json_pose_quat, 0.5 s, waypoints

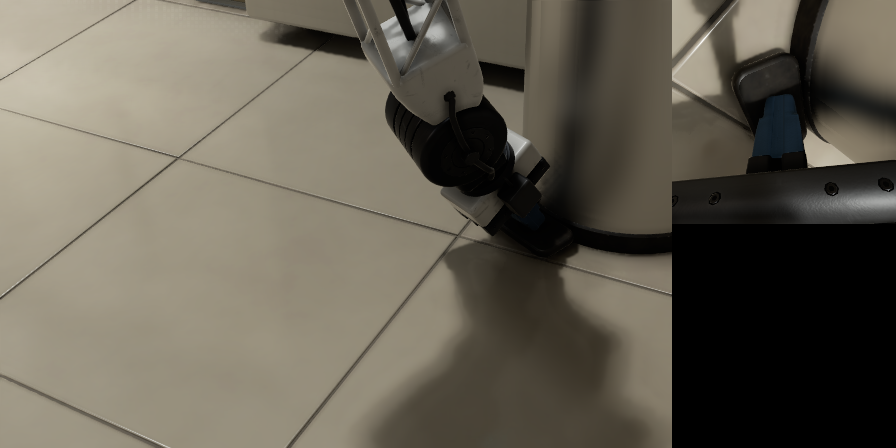R 518 -873 36, 20 -54 -82, 28 -77 57, 0. Camera -319 -507 684, 80 -15 -58, -24 -97 -8
{"arm": {"position": [0.518, -0.873, 0.036], "rotation": [0.296, 0.939, 0.167, 0.052], "gripper": 0.000}}

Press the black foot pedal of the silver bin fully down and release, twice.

{"arm": {"position": [0.513, -0.860, 0.078]}}
